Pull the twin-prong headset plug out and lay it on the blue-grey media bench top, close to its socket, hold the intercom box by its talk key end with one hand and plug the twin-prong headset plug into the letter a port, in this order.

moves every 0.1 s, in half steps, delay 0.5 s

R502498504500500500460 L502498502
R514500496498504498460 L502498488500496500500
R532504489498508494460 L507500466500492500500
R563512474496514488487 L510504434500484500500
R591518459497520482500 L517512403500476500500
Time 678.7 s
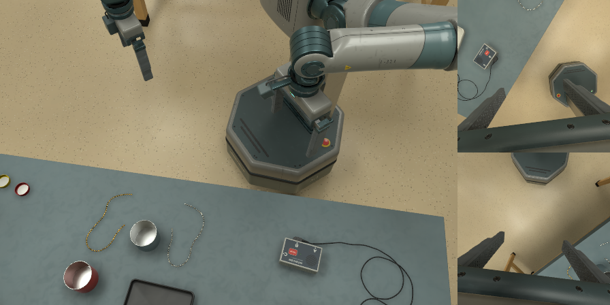C562 R438714435500600500552500415128e425662518 L538704373500600500448500585128e623637381

R610522450495526478500 L520520381500470500500
R616524444495528476500 L520530371498468500500
R614524444495530474500 L520540373498468500500
R612526444495528474500 L520552379496466500500
R610528442493528474500e520532453 L518566385496466500500
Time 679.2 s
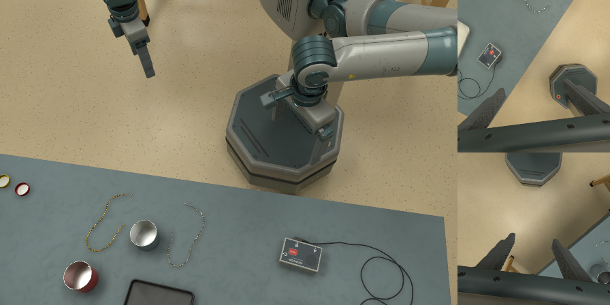C562 R446716431506600498546496411082e426664514 L539705364500600501441499581128e623639379

R606530442493528476500 L518578393496466500500
R600534441493530474500 L515592404498468500500
R594536441493530474500 L515604416498468500500
R586540443493530474500 L510616434498468500500
R578542447493528476500 L508624448496466500500
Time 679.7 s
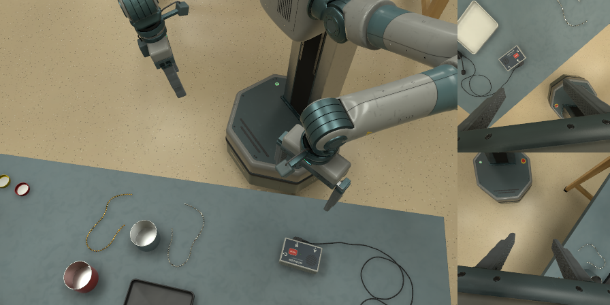C562 R470721418522597492525486404082e430670504 L543715337500600501423499564128e621646373

R566544452493526476500 L505622466496468500500
R551540458495524478500 L505616478496472500500
R537534469495520482500 L502596490498476502500
R525526477496516486500 L502574496498482502500
R514516488496510492500 L502546500498488502500e486514490
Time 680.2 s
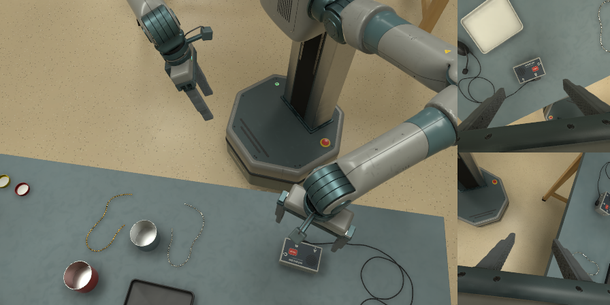C562 R488729406535592483503480402082e433677497 L546735320500600501412500547128e617654367

R506506496498506496500
hold
R500498502 L500498504500500500500
hold
hold
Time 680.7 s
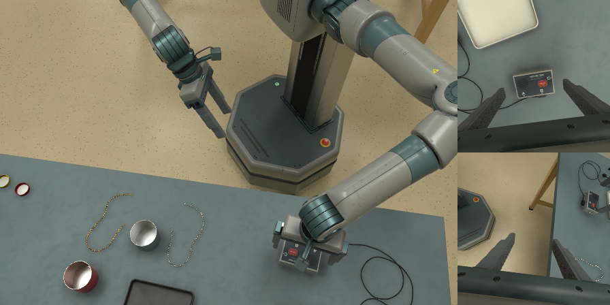C562 R498737398545585473484478404082e433687494 L546757316500600500404500529128e613663362

hold
hold
hold
R500496506 L502494506
R502496506 L502492506
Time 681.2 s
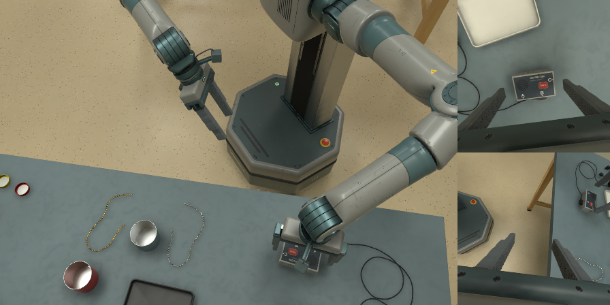C562 R498737397545585473483478404082e433688494 L546759316500600500404500528128e613663362

R502496506
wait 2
L502510506
L502524508
L502544508
L500554504
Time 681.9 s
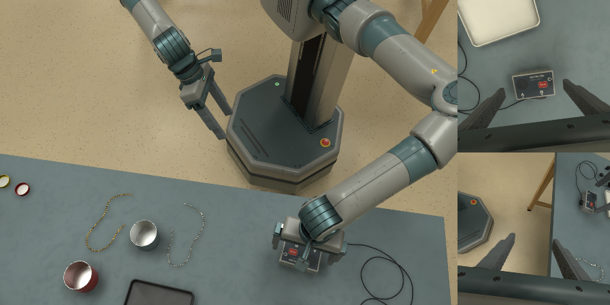C562 R498737398545585473483478404082e433688494 L546758316500600500404500528128e613662362

L502552504
L500538502
hold
hold
L502498502
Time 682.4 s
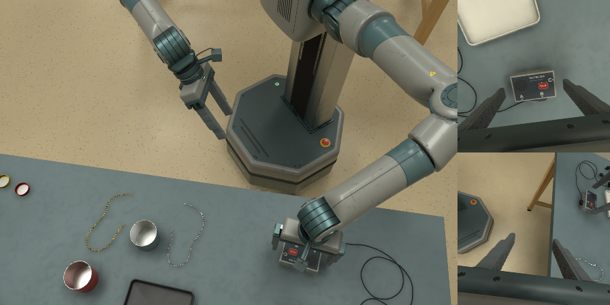C562 R498737398545585473483478404082e433688494 L546764317500600500404500528128e612665361

hold
hold
hold
L502496504500500500460
L502496504500500500460
L500496504500500500460
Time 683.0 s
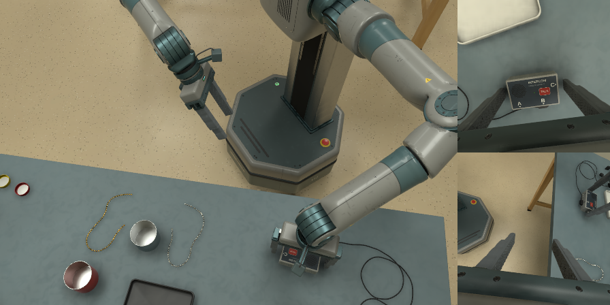C562 R498737398545585473483478404082e433688494 L546770317500600500404500528128e612667360

L502498504500500500460
R502498502498500498500 L500496504500500500490
R512504490498506494500 L500490504500504500490
R527512475496512488500 L498482508500508500490
R546524456497522482500 L487470518498520500500
R556532440495530476500e519546475 L477460529498528500500
R558538432493536472500e519554473 L465460543500536500500
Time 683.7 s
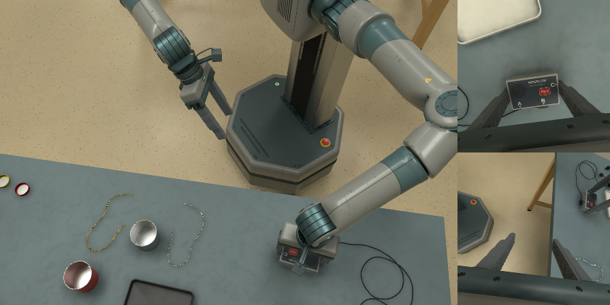C562 R498737398545585473483478404082e433688494 L546770317500600500404500528100e612667360

R554538428491536470500e523560473 L458468551500538500500
R546540428491536468500e523562475 L456480557502538500500
R540540427491536468500e523564479 L454488556500538500500
R532538429491538468500e523564481 L454496556500538500500
R524538433491538470500 L454502556500538500500
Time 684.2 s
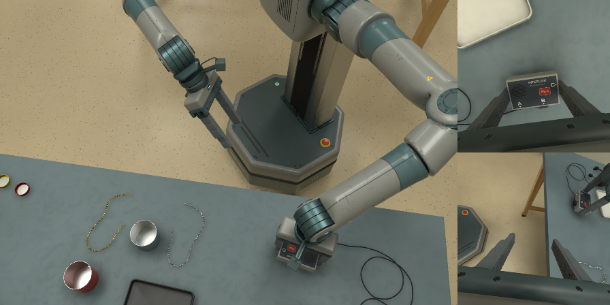C562 R505742389550579465468479408082e436695490 L544765319500600499408500539100e611664361

R514540436493538470500 L454510554502538502500
R506540440493536470500 L458516551502536502500
R498538446493534472500 L467526543500534502500
R493534456493530474500 L475528533500528500500
R491526468493526480500 L485524522500522500500
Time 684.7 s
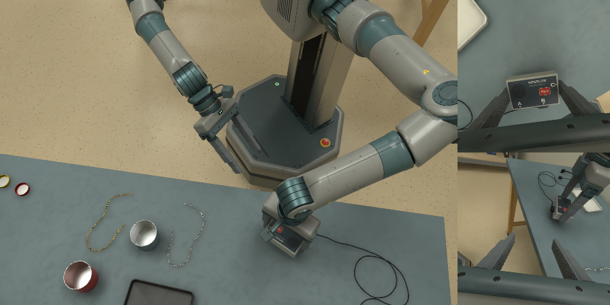C562 R514750375555566448443484419082e439705487 L535763329501600499421501561100e607661361

R491518478494520486500 L492516512
R494510490496512492500 L498508506500508502500
hold
hold
R500498502500500500500 L502498502500500500500
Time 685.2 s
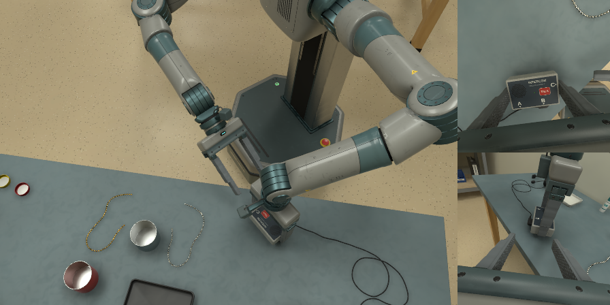C562 R515758362552552432422496437082e443717485 L527767339500600500439500579100e600660360

hold
hold
hold
L502500504500500500513
hold
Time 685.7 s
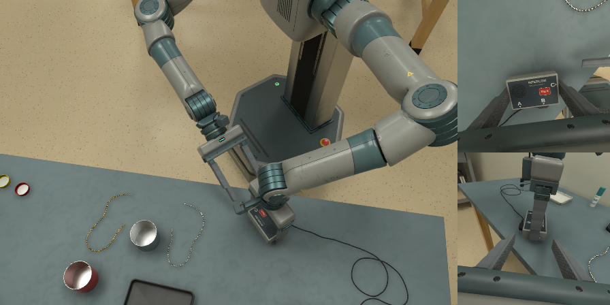C562 R513761359549547426417500444082e444720485 L526770340500600500445500583100e599661359

L500498504
hold
L502488502498500498500
L504476502498500496500
L512458506496500492500
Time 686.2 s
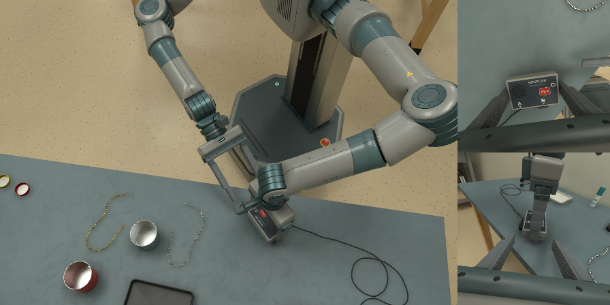C562 R513761359549547427417500444082e444720485 L526770340500600500444500583113e599661359

L522440515494500488500
L535442525493500484500
L545462534495500484500
L549486534494500486500
L541502527496500490500
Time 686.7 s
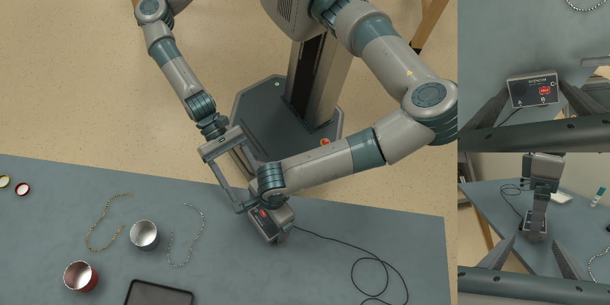C562 R513761359549547427417500444082e444720485 L526767340502600499444502583113e598659360

L527506519498500492500
R502498504 L514504512
hold
hold
hold
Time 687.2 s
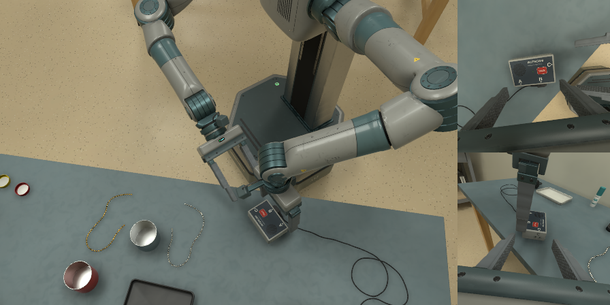C562 R513761359549547427417500444082e444720485 L535760346512599495445511583113e601653363

L502496502
L502498504500500500460
R502498502 L496500510500500500460
R502498500 L491506518500500500460
R506500494 L485514520498500500460
R508500488 L485522518
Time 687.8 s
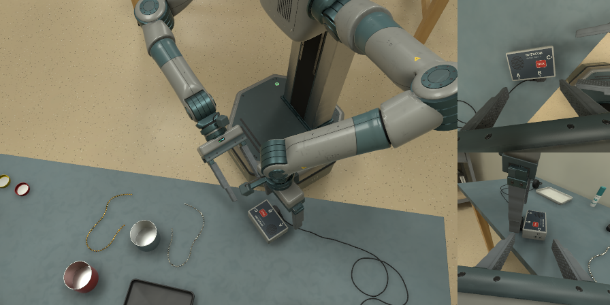C562 R513761359549547427417500444082e444720485 L536761347514599495445512583113e601653363

R511502484 L488528514
R513502482 L492526508
R513502484 L496520504
R510500486 L498512502
R506500492 L500506502
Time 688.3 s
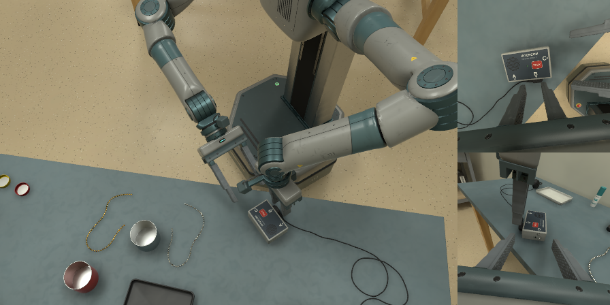C562 R514762358549547427417500444082e445721484 L534764349514599494445513583033e597653362

hold
hold
R502496502
hold
hold
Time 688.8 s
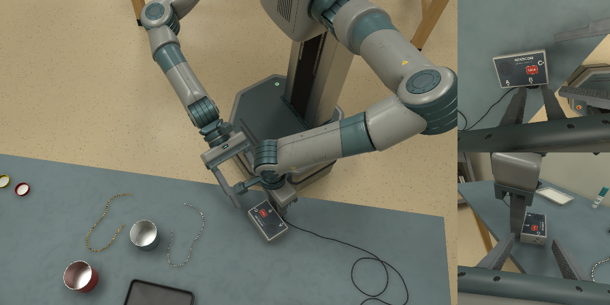C562 R516762354549547427417500444082e448722481 L533768350514599494445513583033e594654361

hold
hold
L500500502
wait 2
R506502496 L500498502500502500467
R512508488
R517516485
R515524484
R512524490
R506520494
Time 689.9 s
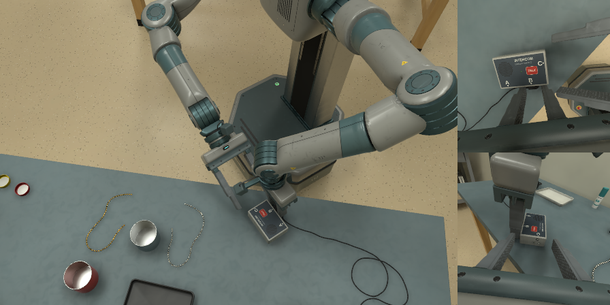C562 R516762353549547427417500444082e449722481 L533768350514599494445513583031e594654361

R502510498
hold
hold
R502498504
hold
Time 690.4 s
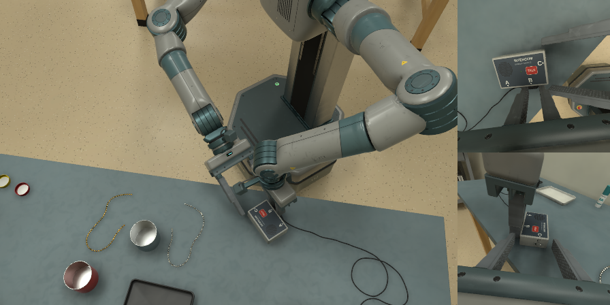C562 R519767350549547427417500444082e454726478 L533768350514599494446513583023e594654361

hold
R502498504500500500460
R502498502500500500460
R502498502500500500460
R502498502500500500490
R502498502500500500490 L504500504502498500500
R502496502500500500490 L508500506
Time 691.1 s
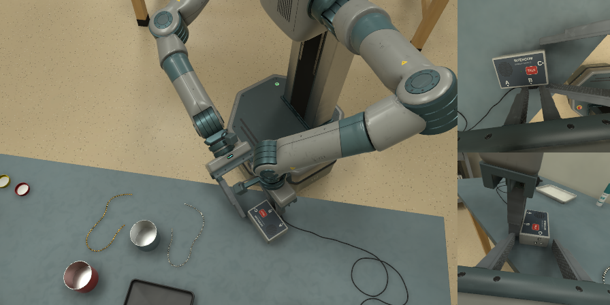C562 R519768350549547427417500444077e454726478 L533768350514599494446513583023e594654361

L512500510502496500500
L514500512502496498500
L516500515502496498500
L514500514502496498500
L514500514502496498500
L516498513
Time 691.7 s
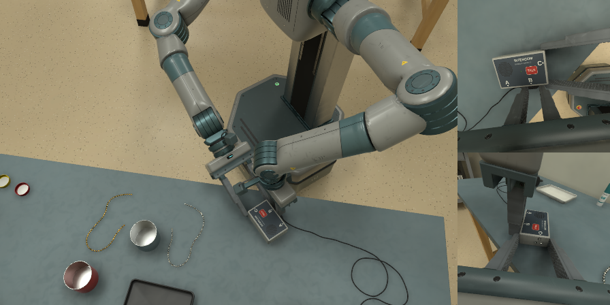C562 R519768350550547427417500444065e455727478 L533768350514599494445512583023e595654361

L516498513504498496500
L516498515504498494500
R486498496 L516498515502496494500
L516498515
L514498512502496498500
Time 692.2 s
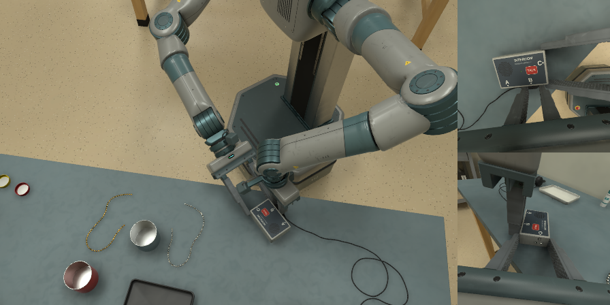C562 R521768350551547428418501442065e455727478 L535768351514599495444512582023e596654361

L512498510
L512498508502498498500
hold
hold
hold
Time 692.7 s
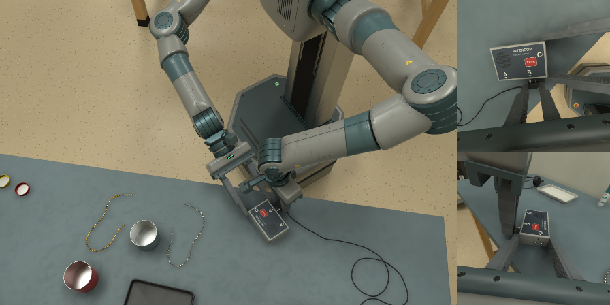C562 R519768350550547427417501444065e454726478 L537768353516599496442513581023e597654362

L508498494498502502500
L516498487
L529502473496506504500
L533506465496508504500
L531510471496508502500
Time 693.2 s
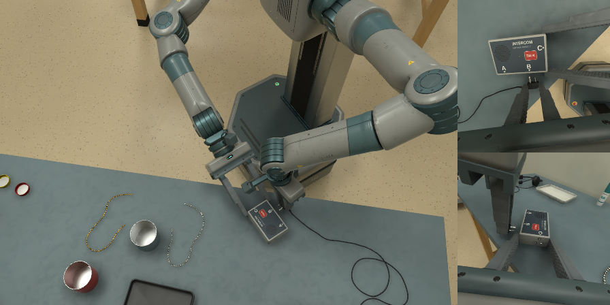C562 R519768350550547427417501444065e454726478 L539768354517598498441512580023e598654362

L521510481496506502500
L510508492
hold
L502500502
hold
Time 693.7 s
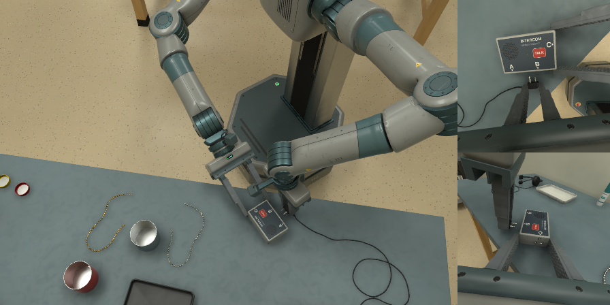C562 R519768350550547427417501444065e454726478 L542769350515599496443512582023e604657362

hold
R502496504500500500511 L502498502500500500512
hold
hold
hold
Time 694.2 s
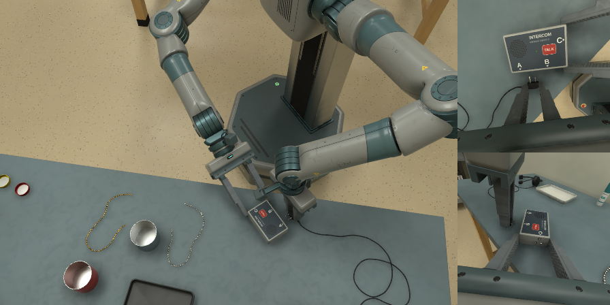C562 R519768350550547427417501444065e454726478 L545770347514599494445513583023e607659362

R502498500 L500492504
R506498494 L500482504
R512498486 L500466504
R517496477 L500452506
R517496475 L500448506
R515498478 L500456506
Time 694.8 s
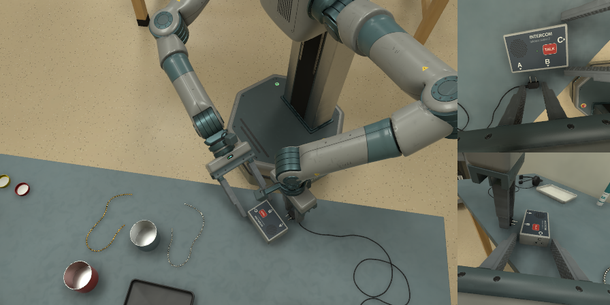C562 R519768350550547427417501444076e454726478 L545770347514599494445513583035e607659362

R510498488 L500470504
hold
hold
hold
hold
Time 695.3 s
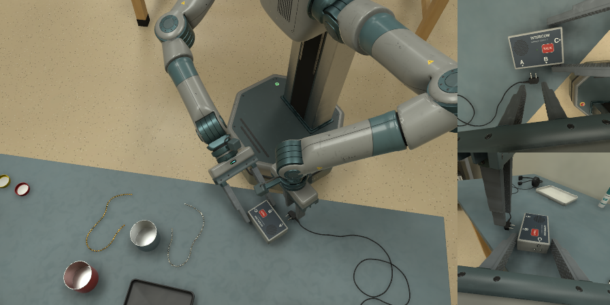C562 R522768345550547427417501444076e459727475 L545763347514599494445513583035e609656364

R502498504498502500460
R502498504498502500460
R500498504500500500460
R500498504500500500490
R502498504500500500490 L500500502
R502498504500500500490 L498508500
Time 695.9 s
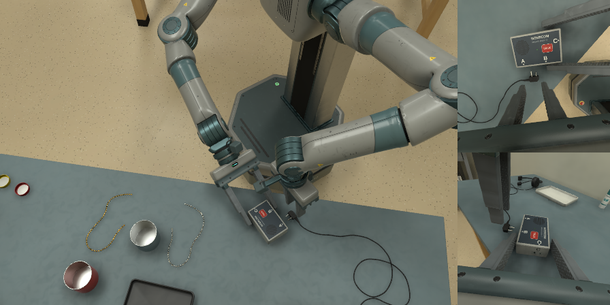C562 R522768344550547427417501444076e461727473 L544761347514599494445513583035e610654364

L496520500500502500500
L496532498502502500500
L496536500
L498536500
L500530502
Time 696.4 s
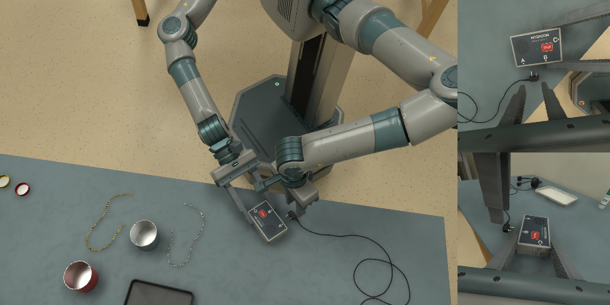C562 R522768344549547426417500445065e461727474 L544761347514599494445513583035e609655364

L500522502
L500514502
hold
hold
hold
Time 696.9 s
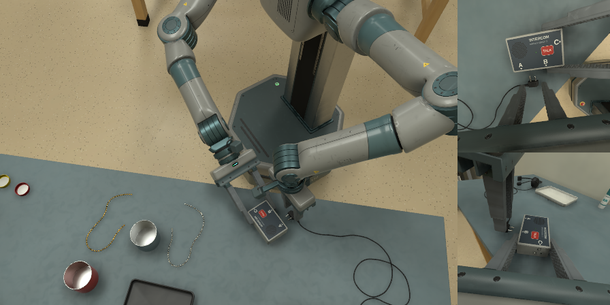C562 R522768344549547427417500444065e461727474 L544768347514599495446512583035e606658362

L502498502500502500465
hold
L502498504
hold
hold
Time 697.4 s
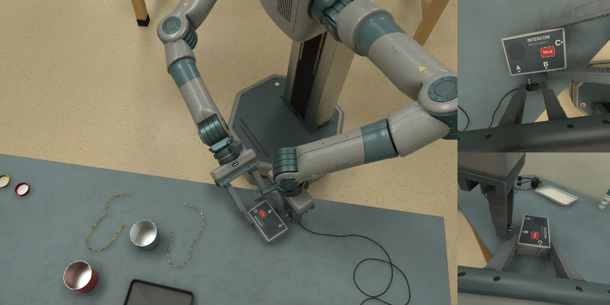C562 R522768344549547427417500444065e461727474 L543771347514599495446512583035e606659361

L502494502
L502490500
L502484494500498500500
L502482486
L501486480
L499492480
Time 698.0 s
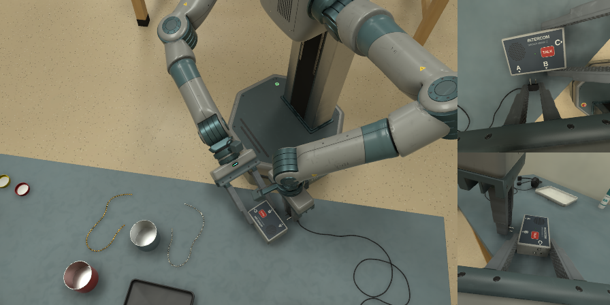C562 R522768344549547427417500444065e461727474 L544770346514599494447512584023e606659362

L494496486
L494496490
hold
hold
L500498502
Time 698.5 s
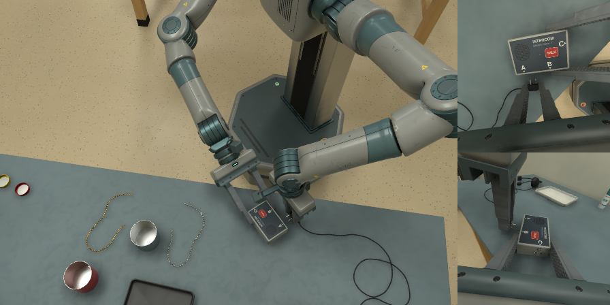C562 R522768344549547427417500444065e461727474 L544768344514599495446512583023e606659362

hold
hold
hold
L498498500494498500500
L496498498490496498500
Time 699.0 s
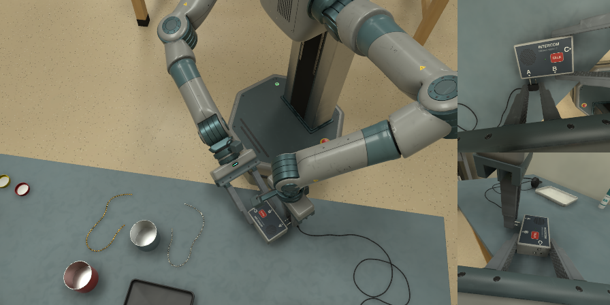C562 R522768344549547427417500444065e461727474 L543768342514599495446512583023e605658362

L496498498490496498500
hold
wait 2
L500496502
hold
L496496500
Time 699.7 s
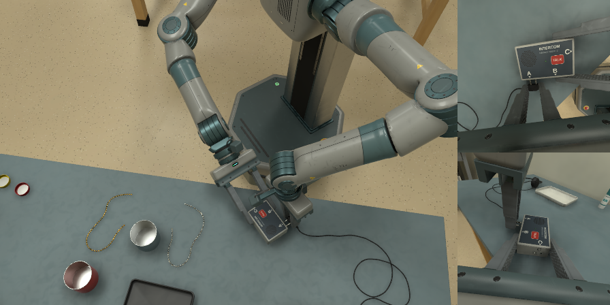C562 R522768344549547427417500444065e461727474 L542768341515598491445517582023e603657362

L496496498
L494498498
R504498504 L494498498
R506498504500498500500 L492498498
R508498506 L492498496498498502500
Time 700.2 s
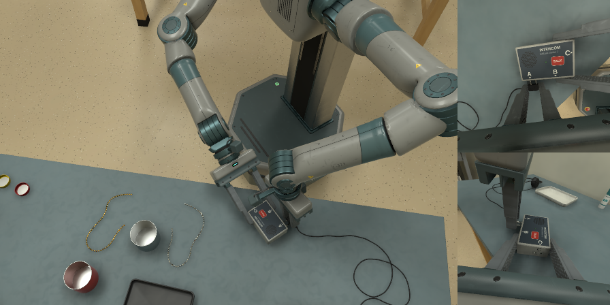C562 R522768344549547427417500444065e461727474 L542768341515598490445517582023e603657362

R508498506500496500500 L492498496
R510498508 L492498496498500504500
hold
L496498498
hold
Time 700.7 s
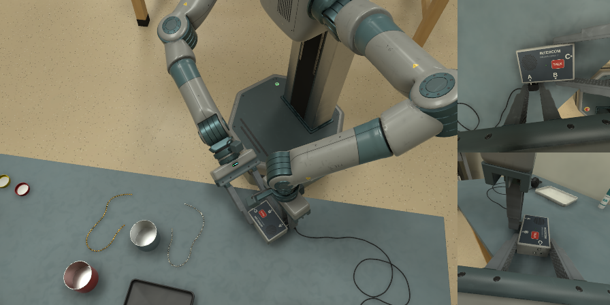C562 R522768344549547427417500445065e461727474 L540768340516598490445517582023e601656361

hold
R506498504500498500500 L498498500498500502510
R502496502500500500500 L502496502498500502507
L506496506500500506500
R500496502 L512496508500502508500
L519496519500502512500e554516508
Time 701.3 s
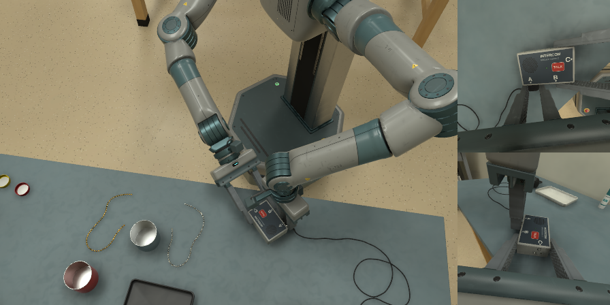C562 R523768344549547427417500444065e461727474 L540768340515598490444516581023e601657361

L525498529500502512500e560518510
L517504533500502508500e542518505
L507510530e514516498
L493510520e488508494
L490508512e480500493
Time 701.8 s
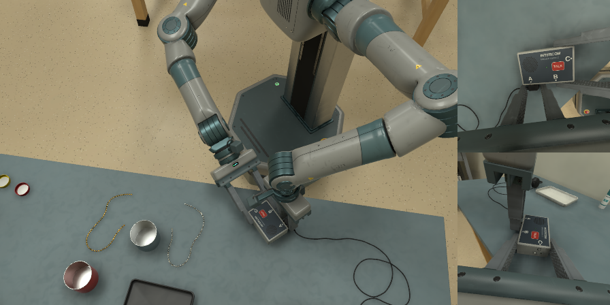C562 R523768344549547427417500444065e461727473 L541768340511599490444515582030e607658362

R502498504500498500500 L486502504
R508498506 L488500498498500502500
R512498508500496500500 L490498496
R516498511500494500500 L490496496498500504500
R520498513500490500500 L488496494
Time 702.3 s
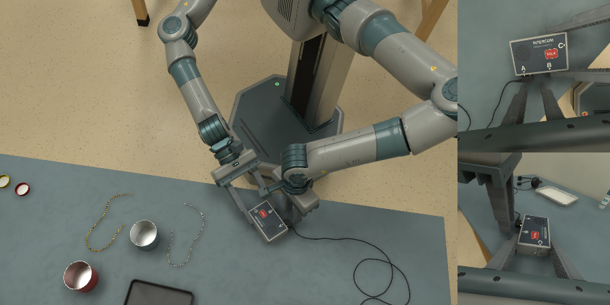C562 R523768344549547427417500444065e461727474 L543769345507599490444512582030e612660363

R526498515 L486494494498502506500
R529498517500488500500 L484494491496502506500
R531498519500486500500 L482494489
L482494489
L486494492
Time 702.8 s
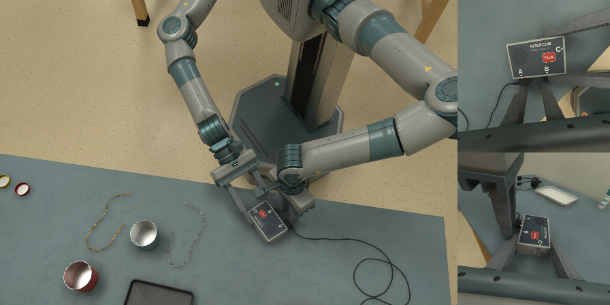C562 R522768344549547427417500444065e461727473 L541770345507599489444513582030e609660362

R520498511502490498500 L490494496498502502500
R512496506502494498500 L498494500500502500500
R504498504502498498500 L504490502
R500496502500500500500 L510482502
R498498502 L512462488
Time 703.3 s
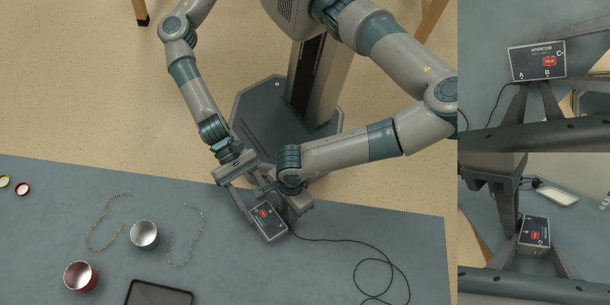C562 R523768344549547426417499444065e461727474 L540770344507599489443513582030e608660362

L513446476
R498496502500502500500 L509452476500502500500
L504472488
hold
hold
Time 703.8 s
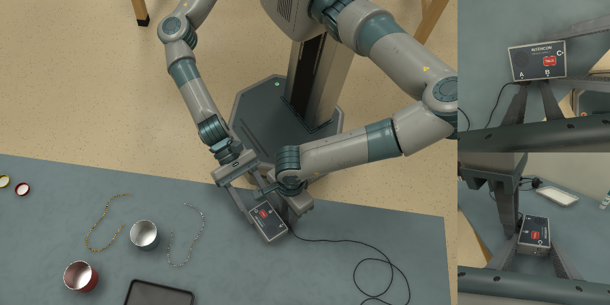C562 R523768344550547427417500444065e461727473 L541769344507599490444513582030e610659363

hold
R502498504500500500517 L502492504500500500540
R500496506 L500486502500500500540
R493486518 L492478498500500502540
R483474531 L480474493502500502540
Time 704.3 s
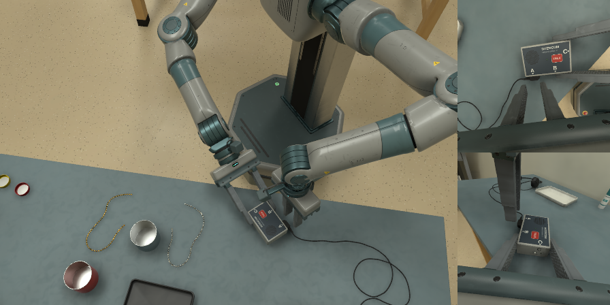C562 R522768344549547427417500444065e461727473 L542762340507599490445512582030e612658364

R468454551 L462470493504500504540
R460436563 L446470492506500504540
R456422571 L434480498506500504540
R458416571 L432494502506500504533
R462418565e436442546 L444522506508500506500
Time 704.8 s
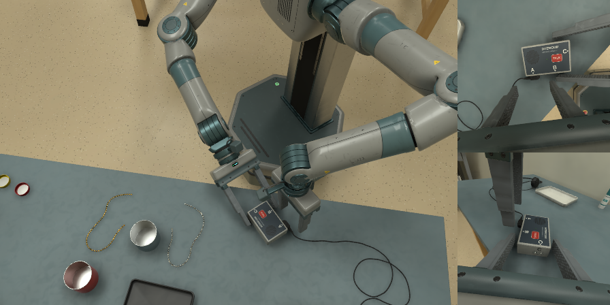C562 R522767345549547427417500444082e458726475 L541760340506599490445512582070e612657364

R468426555 L460544507508500506500
R477440543 L480558507508500506500
R485454532 L492556504506500506500
R491472520 L496546504
R498484512 L498532504502500504500
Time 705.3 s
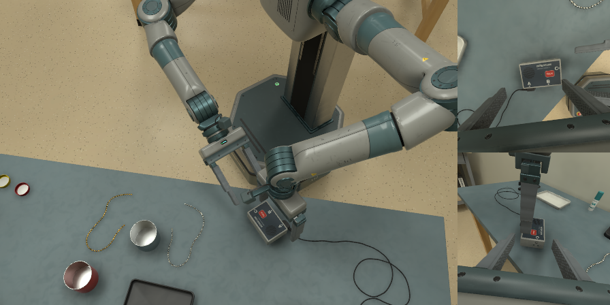C562 R514755356549547426417500445082e445716483 L531756339504600494444508583124e603654363

L500518504
hold
hold
hold
hold
